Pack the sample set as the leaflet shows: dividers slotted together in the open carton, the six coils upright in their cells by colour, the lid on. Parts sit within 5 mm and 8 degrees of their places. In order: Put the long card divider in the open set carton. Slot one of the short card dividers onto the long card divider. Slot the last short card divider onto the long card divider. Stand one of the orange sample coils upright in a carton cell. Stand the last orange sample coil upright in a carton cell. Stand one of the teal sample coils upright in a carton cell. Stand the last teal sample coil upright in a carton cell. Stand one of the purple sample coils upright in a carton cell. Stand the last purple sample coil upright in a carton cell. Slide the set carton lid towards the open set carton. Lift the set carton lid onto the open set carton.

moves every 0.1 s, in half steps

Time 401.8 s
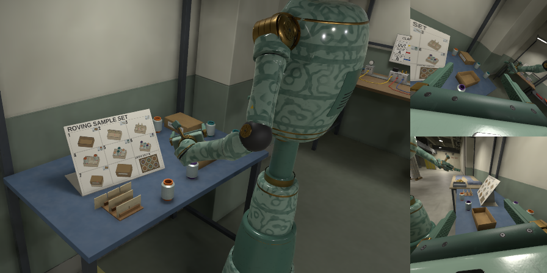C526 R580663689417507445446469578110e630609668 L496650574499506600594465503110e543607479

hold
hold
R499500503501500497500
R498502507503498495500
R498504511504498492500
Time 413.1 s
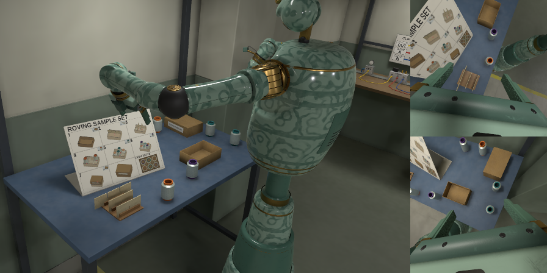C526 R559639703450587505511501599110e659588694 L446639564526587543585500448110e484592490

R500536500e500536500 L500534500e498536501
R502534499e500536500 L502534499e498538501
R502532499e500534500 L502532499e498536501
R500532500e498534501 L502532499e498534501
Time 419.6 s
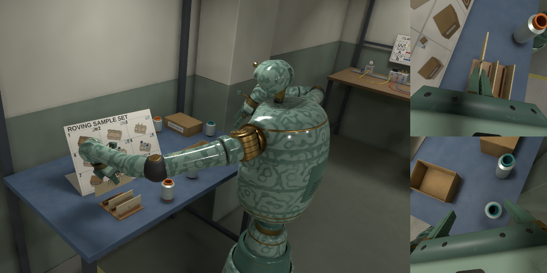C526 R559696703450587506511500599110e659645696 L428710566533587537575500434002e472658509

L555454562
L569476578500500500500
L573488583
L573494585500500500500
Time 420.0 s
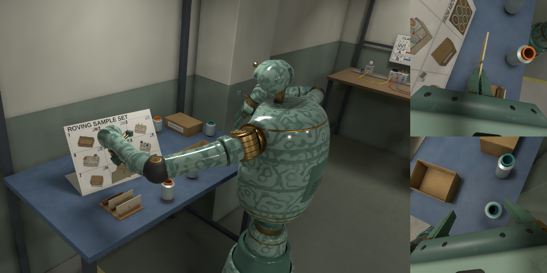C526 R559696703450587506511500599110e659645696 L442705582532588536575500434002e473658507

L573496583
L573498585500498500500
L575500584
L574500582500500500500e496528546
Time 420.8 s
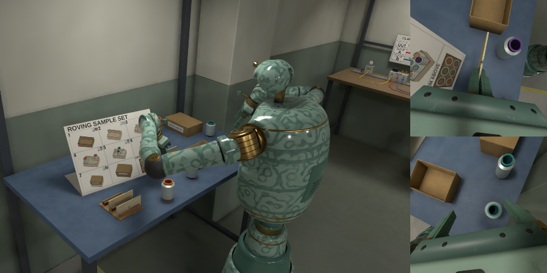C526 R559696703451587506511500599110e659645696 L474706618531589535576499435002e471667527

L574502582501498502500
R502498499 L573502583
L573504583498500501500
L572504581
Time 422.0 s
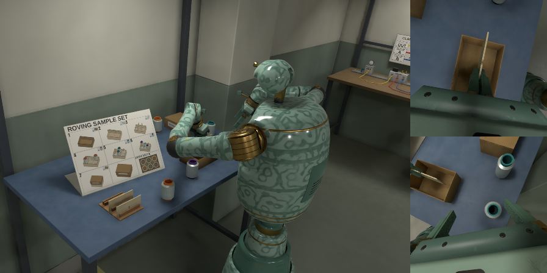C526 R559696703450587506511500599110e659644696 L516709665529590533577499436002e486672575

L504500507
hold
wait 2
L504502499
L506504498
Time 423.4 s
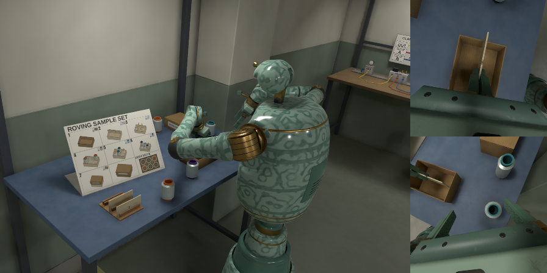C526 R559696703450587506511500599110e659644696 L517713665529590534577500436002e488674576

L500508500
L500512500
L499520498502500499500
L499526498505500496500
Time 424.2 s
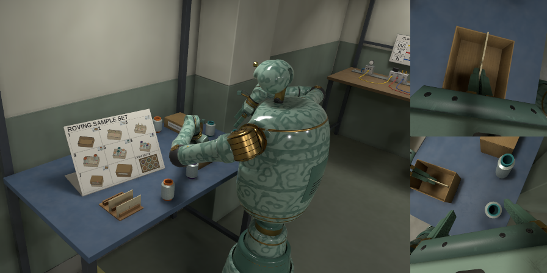C526 R559696703450587506511500599110e659644696 L517724665532587538577500436002e490681573

L499518498
hold
hold
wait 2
L502498499500500500509
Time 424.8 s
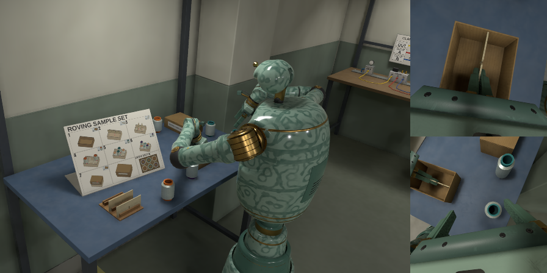C526 R559696703450587506511500599110e659644696 L517726665532587538577500436002e490682572

hold
hold
hold
hold
L499500498500500500515
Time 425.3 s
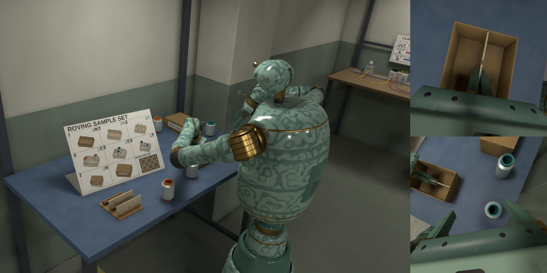C526 R559696703450587506511500599110e659644696 L517726665532587538577500436003e490682572

hold
hold
hold
L500484500
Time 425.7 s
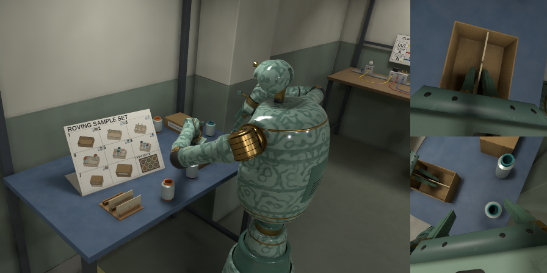C526 R559696703450587506511500599110e659644696 L517726665532587538577500436018e490682572

L500466500
L500446500e491482503
L502436499
L503428501
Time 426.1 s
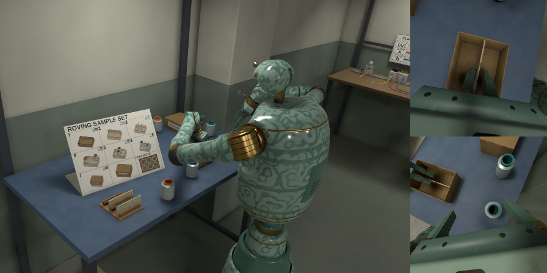C526 R559696703450587506511500599110e659644696 L517716665532587538577500436018e488679573

L502430499
L500446500
L500462500
L502478499
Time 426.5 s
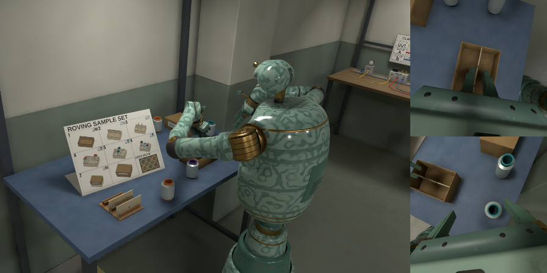C526 R559696703450587506511500599110e659644696 L517705665532587538577500436018e486672575

hold
hold
hold
L500500500 B500502501
B499507502
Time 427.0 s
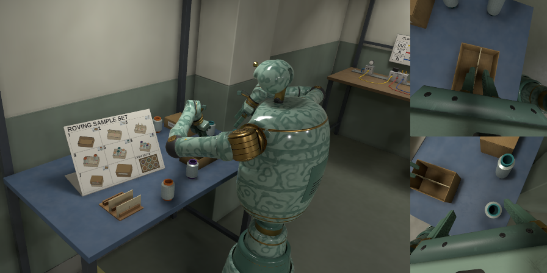C526 R559696703450587506511500599110e659644696 L517704665532587538577500436018e485672575

B497515504
B496523507
B495531510
B493538512
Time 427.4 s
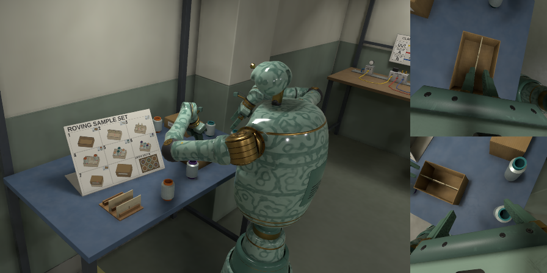C526 R554696696450587505510500600110e652644689 L512704657531587538578500437018e481672564

B492545513
B491549515
B490554517
B489557518
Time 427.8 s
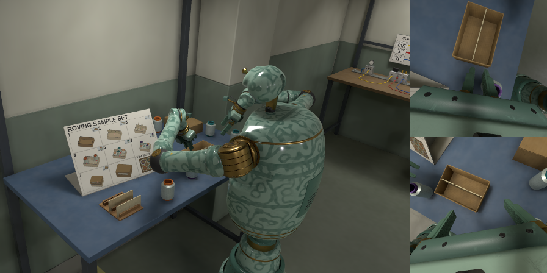C526 R537696673450587503505500600110e637644672 L497704633529587540581500441018e472672540

B489560518
B489561518
B489560518
B489559518
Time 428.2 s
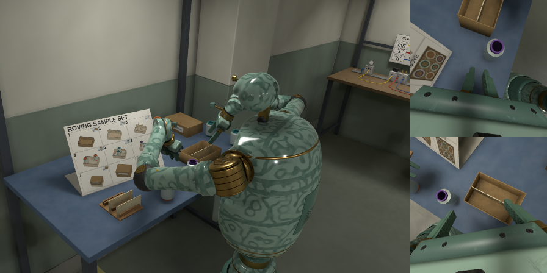C526 R520696646450587500499500600110e620644651 L483704604527587541584500445018e462672510

B490556517
B491552516
B491548515
B492542513
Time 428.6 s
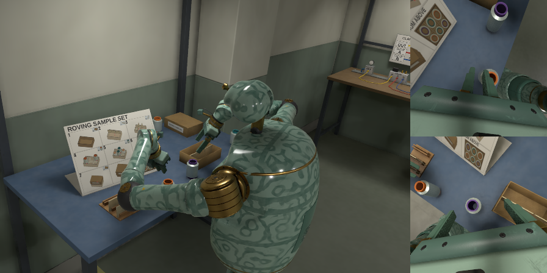C526 R506696622450587498495500600110e606644632 L471704577525587543586500449018e455672484

R503500501 B494536511
B496528509
B497521506
B498512504
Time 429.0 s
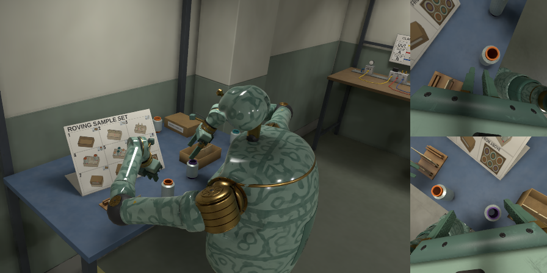C526 R499696608450587496492500600110e598644621 L465704563524587543588500452018e452672468

hold
hold
hold
hold
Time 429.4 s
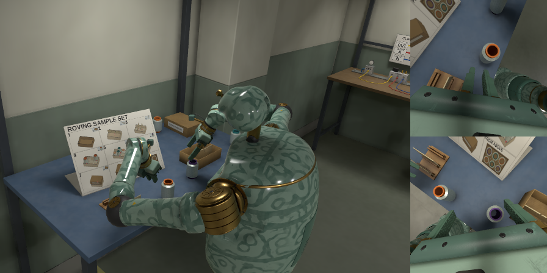C526 R499696607450587496492500600110e597644620 L464704562524587543588500452018e451672467

hold
hold
hold
R492500490500496500460 L489494480500492500500
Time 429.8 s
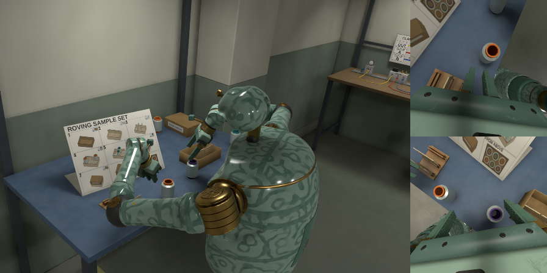C526 R499696607450587496492500600110e597644620 L464704562524587543588500452018e451672467

R482502477500490500460 L478490459500482500500
R468504462500486500460 L465486436500474500500
R459508453500482500460 L456484420500468500500
R452510447500478500470 L453482410500464500500
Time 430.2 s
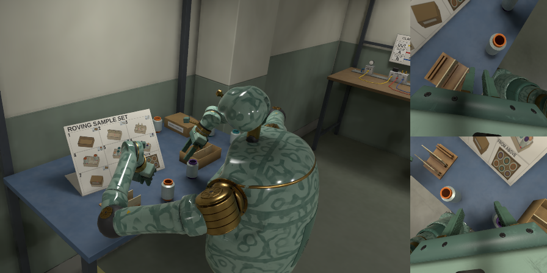C526 R492697600451587491482500598053e590651622 L457701549515587547595500469018e447673454

R448512441500476500500 L450482409500462500500e490508408
R448512441500476500500 L449486407499462498500
R448514441500476500500 L449488405499462498500
R448514441501476502500 L449488407500462500500
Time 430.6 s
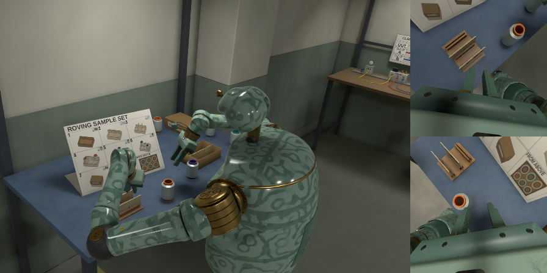C526 R481700588454587482465500594040e574661622 L446698530502586550600500496018e446674434

R448516440501474502500 L449488405498462501500
R450516441500476500500 L449490405498462501500
R451518443500476500500 L449490405500460500500
R451520443500476500500 L449492405500462500500e524492422
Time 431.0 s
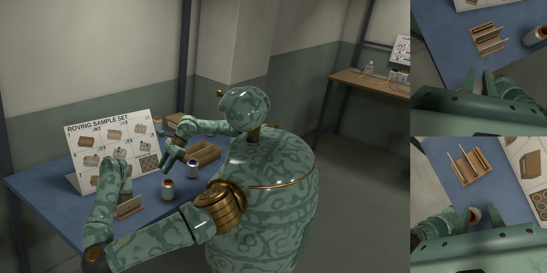C526 R470704576458587474448500585040e559668619 L435696510487586549597500525018e449671415

R451520443500476500500 L449494405499462498500e527490425
R451520443501478502500 L449496405497462499500e529486429
R452520445501478502500 L451496405498462501500
R455522450500478500500 L451498405500462500500
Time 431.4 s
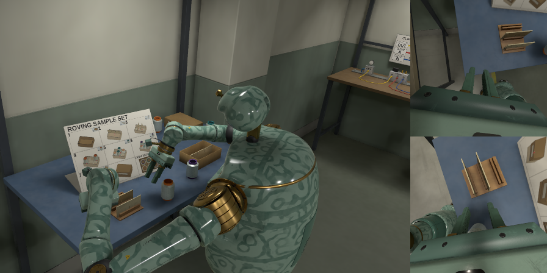C526 R459709563463587467434500575040e544671613 L424694490475587543586500551018e455668399

R462520456500480500500 L455498410500464500500
R469514466501486502500 L463500428498472501500
R480508477501492502500 L474500450498480501500
R490504489500496500500 L487500475500488500500
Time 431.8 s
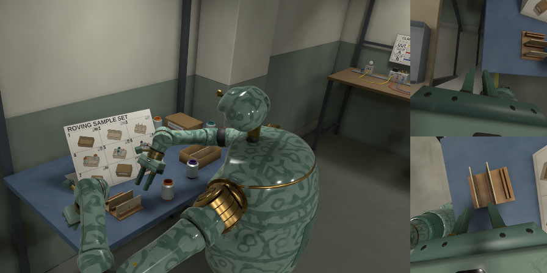C526 R452712556467587463426500567040e535673608 L416695474466587537573500568018e460664389

L497498492
hold
hold
hold
hold
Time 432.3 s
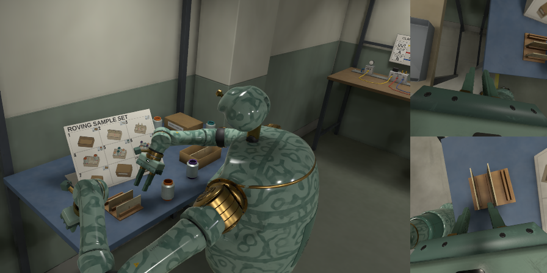C526 R452713555467587463425500567040e534673608 L415694473466587536572500569018e461664388

R496516489498500501500
R488534479498498501500
R482546472
R480548473
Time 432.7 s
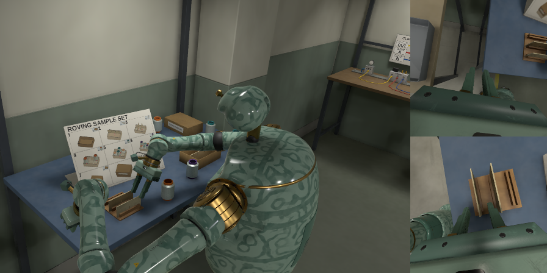C526 R449720551467586462425501566040e532676605 L415695473466587536572500569018e461664388

R483544476
R488536483
R495520491
R499506496
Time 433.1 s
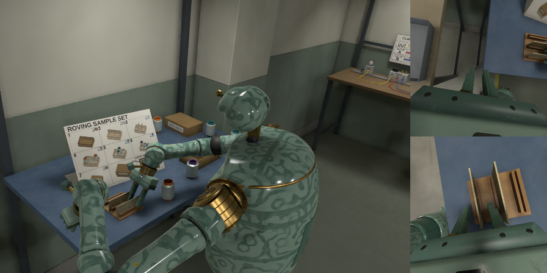C526 R446727548467586462425500566040e530680601 L415694473466587536572500569018e461664388

hold
R502500499501500502460
hold
R500498500500500500500
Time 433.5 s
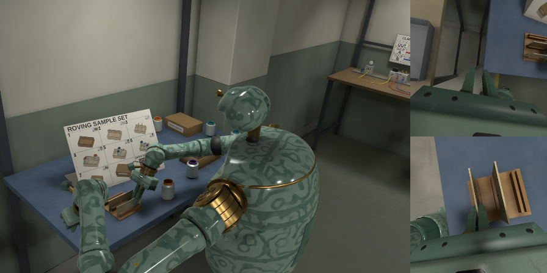C526 R447727548466586462425500566002e530680601 L415694473466587536572500569018e461664388

R500498500
hold
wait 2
R502478499
R503452501
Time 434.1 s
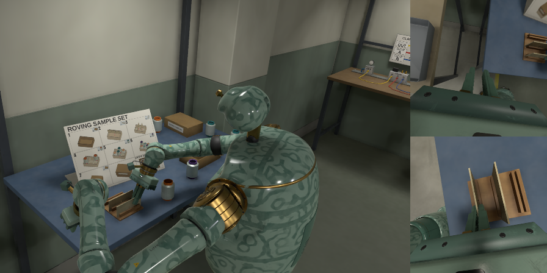C526 R447725548467586462425500566003e530679601 L415695473466587536572500569018e461664388

R503428503
R505414509500504500500
R519420532499514498500
R534436558499524498500
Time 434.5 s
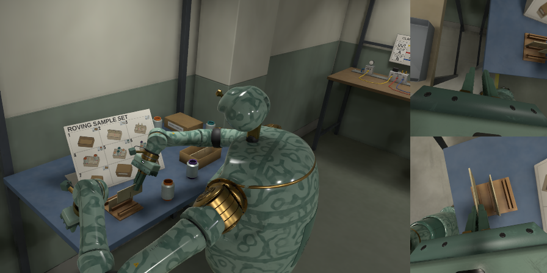C526 R448709551465586464428500569003e530672606 L415695473466587536572499569018e461664388

R547456577501532497500
R552470586501534497500
R554480589501536497500
R554486589501538497500
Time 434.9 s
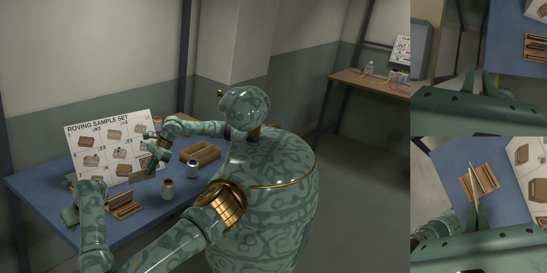C526 R459701568458587474447500585003e545667616 L415694473466587536572499569018e461664388

R554490589501538497500
R555494587501536496500
R556494589499536496500
R556496589499536496500
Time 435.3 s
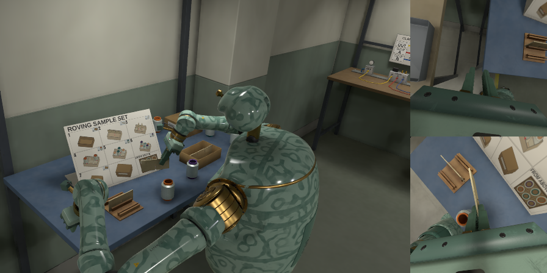C526 R470700587455588486472501596003e562663621 L415695473466587536572499569018e461664388

R555498587501536497500
R555500587501538497500
R555502587501538497500
R556502589501536497500
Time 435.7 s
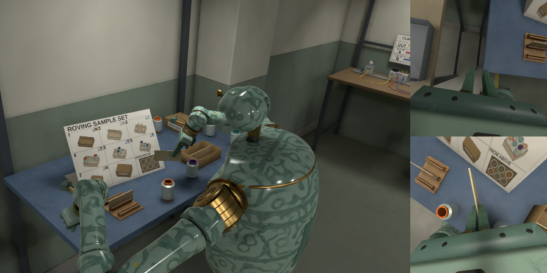C526 R482700606454589499500501600003e578658623 L415694473466587536572499569018e461664388

R556504589501536497500
R557506588499536496500
R557508588499536496500
R557512588499538498500
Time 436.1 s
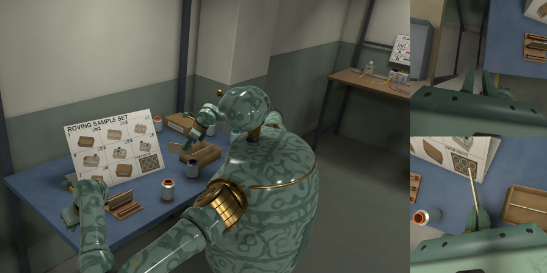C526 R494701625457590510526502596003e590651622 L415694473466587536572499569018e461664388

R557514588501538497500
R557516586501536497500
R556518584499536498500
R552518579499534498500
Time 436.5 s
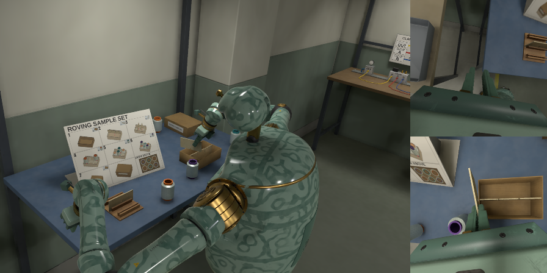C526 R505704642462590520548501587003e598645620 L415694473466587536572500569018e461664388

R543516564499528498500
R533512546501520497500
R517506524
hold
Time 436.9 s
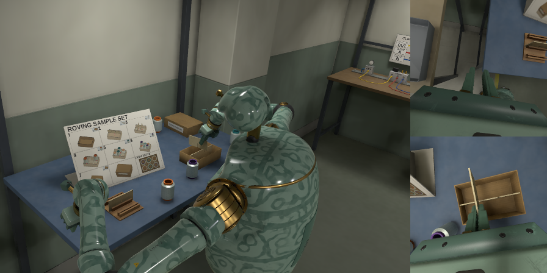C526 R514708654468591526564501577003e599643619 L415694474466587536572500569018e461664388

R500498500500500500500
hold
R499500498
R501504497
R503510497
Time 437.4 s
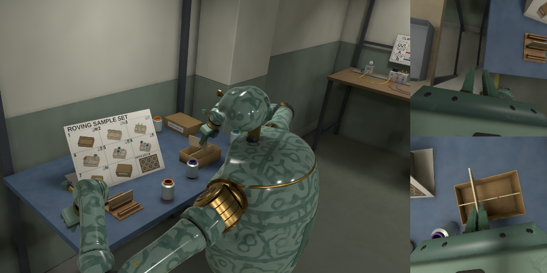C526 R514708654468591526564500577003e599643619 L415694474466587536572500569018e461664388

R503512497499500498500
R501512496
R501514497
R501514497
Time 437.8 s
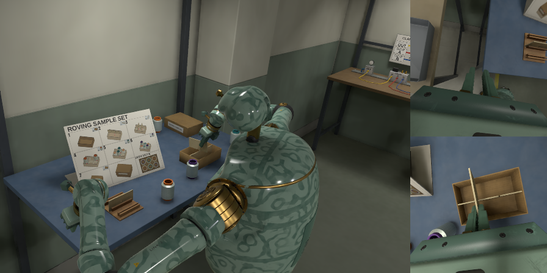C526 R514711654469591526564500577003e599644619 L415694474466587536572500569018e461664388

R500510500
R500508500
R498506501
R499506503
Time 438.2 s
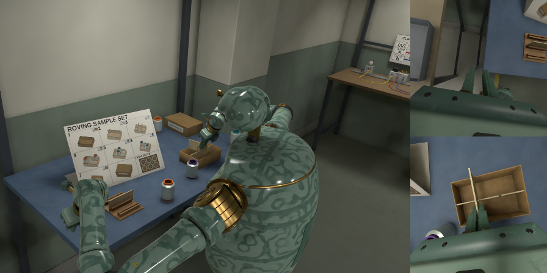C526 R514713654469591526564500577003e598645619 L415694474466587536572500569018e461664388

R499506503
R498506501
R498508501
R500510500
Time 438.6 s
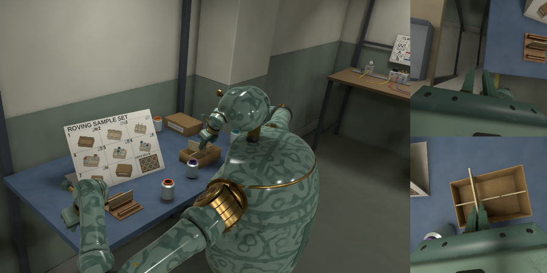C526 R513715654469591526564500577003e598646620 L415694473466587536572500569018e461664388

R502516499503500503500
R501522497506500506500
R501522496507500508500
R500520494504500507500
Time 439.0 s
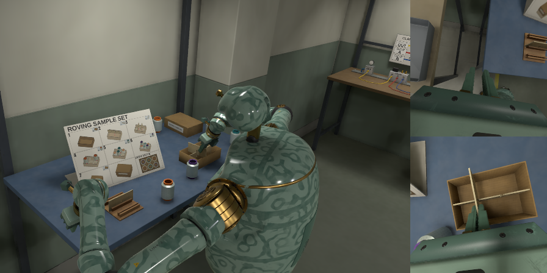C526 R513719654465589529564500577003e598646619 L415694473466587536572500569018e461664388

R500516494504500505500
R499514496504500505500
R502516499
R505516503501500504500
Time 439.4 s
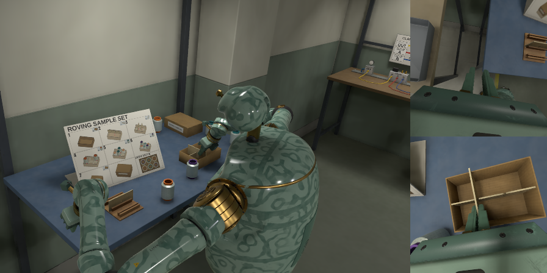C526 R513723653462587531564500577003e599646619 L415694473466587536572500569018e461664388

R503518501
R500518500
R499516498
R499512498
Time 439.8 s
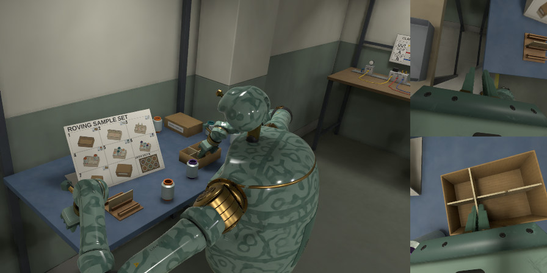C526 R513726653461587531564501577003e598648619 L415694474466587536572500569018e461664388

hold
hold
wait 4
R502498499
hold
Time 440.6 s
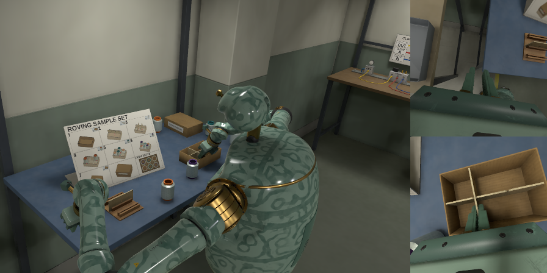C526 R513727653461587531564501577003e598648619 L415694473466587536572500569018e461664388

hold
hold
R500500500500500500522
hold
hold
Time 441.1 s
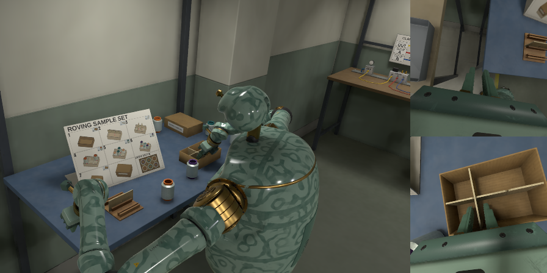C526 R513727653461587531564501577025e598648619 L415694473466587536572500569018e461664388

hold
R499486498
R501466497
R502440499
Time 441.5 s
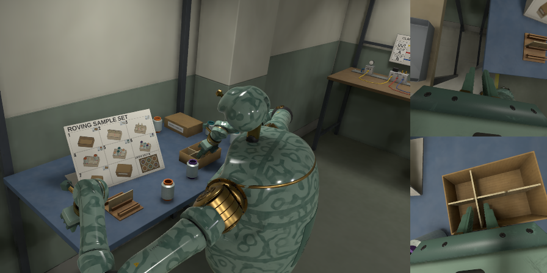C526 R513724653461587531564501577025e599647619 L415694474466587536572500569018e461664388

R500418500
R489414485500492500500
R471424463500482500500
R454448446500472500516
